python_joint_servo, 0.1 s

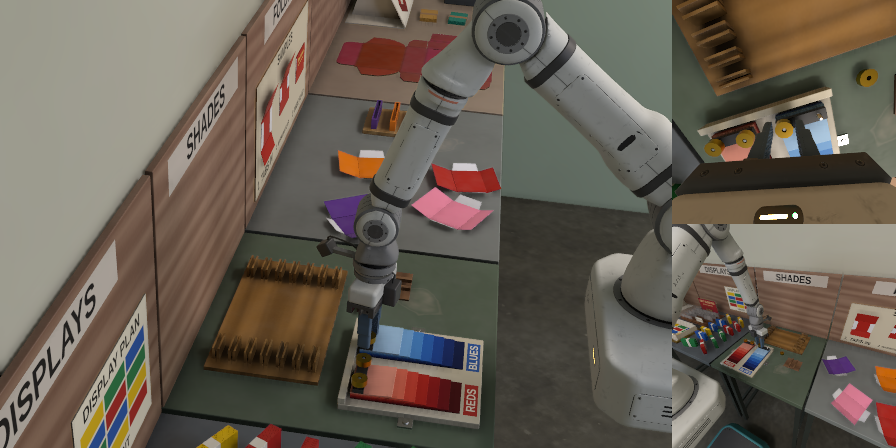R joints -1 44 117 0 19 -166, 523 10 52, 0 0 -100, -22 -98 0, 32. Torso joints 603. Base. Camera 413 1366 1067, 11 -85 -51, -99 -16 5
arm.servo_j([-0.021, 0.773, 2.037, 0.002, 0.333, -2.902])
arm.gripper.move(0.032)
torso.move(0.603)
base.move(0.000, 0.000, 0.000)

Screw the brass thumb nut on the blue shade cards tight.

arm.servo_j([-0.021, 0.774, 2.036, 0.002, 0.333, -2.921])
